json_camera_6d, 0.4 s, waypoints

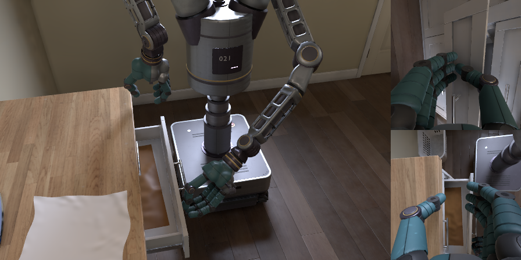R -213 -164 1591, -19 49 85, 97 -2 23, 59, tips 0 -45 232, 37 43 235, 0 42 234, -37 43 235. L -26 311 1480, -70 71 0, -57 -56 -60, 0, tips 0 12 231, 37 -8 234, 0 -13 235, -37 -9 234. Camera 1831, -2 -77 -63
{"right": {"position": [-0.213, -0.164, 1.591], "rotation": [-0.131, -0.873, 0.469, 0.973, -0.022, 0.230], "gripper": 0.059, "thumb": [0.000, -0.045, 0.232], "index": [0.037, 0.043, 0.235], "middle": [0.000, 0.042, 0.234], "ring": [-0.037, 0.043, 0.235]}, "left": {"position": [-0.026, 0.311, 1.480], "rotation": [0.422, 0.420, -0.803, -0.574, -0.562, -0.595], "gripper": 0.000, "thumb": [0.000, 0.012, 0.231], "index": [0.037, -0.008, 0.234], "middle": [0.000, -0.013, 0.235], "ring": [-0.037, -0.009, 0.234]}}

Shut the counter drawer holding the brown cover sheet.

{"right": {"position": [-0.213, -0.165, 1.591], "rotation": [-0.124, -0.874, 0.470, 0.973, -0.015, 0.229], "gripper": 0.060, "thumb": [0.000, -0.046, 0.232], "index": [0.037, 0.043, 0.234], "middle": [0.000, 0.043, 0.234], "ring": [-0.037, 0.043, 0.234]}, "left": {"position": [-0.081, 0.318, 1.473], "rotation": [0.423, 0.414, -0.806, -0.594, -0.545, -0.592], "gripper": 0.000, "thumb": [0.000, 0.013, 0.231], "index": [0.037, -0.008, 0.234], "middle": [0.000, -0.010, 0.234], "ring": [-0.037, -0.009, 0.234]}}
